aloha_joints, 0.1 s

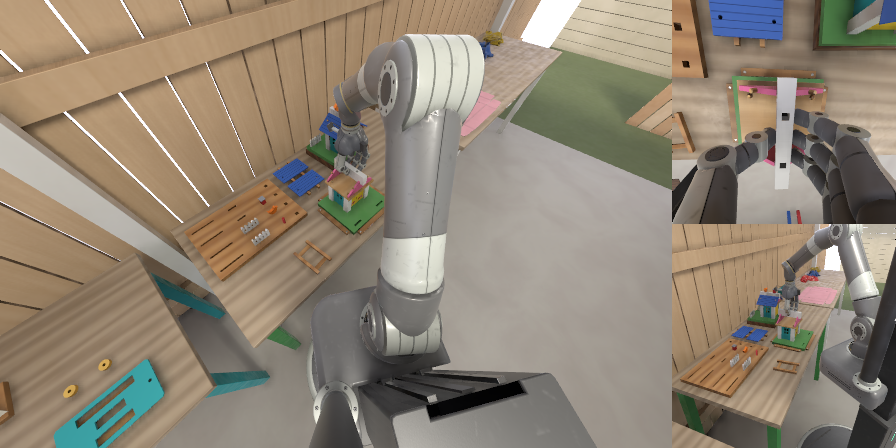R joints 8 28 7 97 -25 62 44, 634 -41 200, 5 -6 -100, 54 -84 8, 14, tips 0 -20 175, 30 17 178, 0 17 178, -30 17 178. Torso joints 798. Base. Camera 8 143 813, 53 -11 -84, -20 -98 0
[0.139, 0.487, 0.125, 1.693, -0.438, 1.075, 0.761, 0.09, 0.000, -0.020, 0.175, 0.030, 0.017, 0.178, 0.000, 0.017, 0.178, -0.030, 0.017, 0.178, 0.798, 0.000, 0.000, 0.000]

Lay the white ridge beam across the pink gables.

[0.139, 0.490, 0.124, 1.696, -0.436, 1.066, 0.764, 0.00, 0.000, 0.000, 0.166, 0.030, 0.005, 0.174, 0.000, 0.004, 0.173, -0.030, 0.006, 0.173, 0.798, 0.000, 0.000, 0.000]
